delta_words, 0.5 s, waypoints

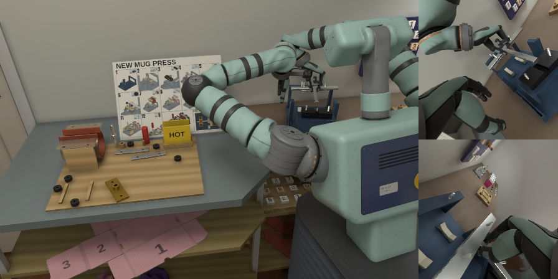R 390 538 1169, 5 99 -15, 99 -7 -14, 1, tips 14 30 105, 13 48 105, 5 38 53. L 243 514 1065, 0 100 0, -18 0 -98, 48, tips 13 -9 105, 17 -70 106, 3 -70 106. Base. Camera 688, -2 54 84, 100 3 0

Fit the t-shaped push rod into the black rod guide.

R right 2 down 11 near 19 tipnear 5 cw 1 tipleft 3 close 1t503525489i505478489m500500500 L right 0 open 1t500500500i500500500m500500500
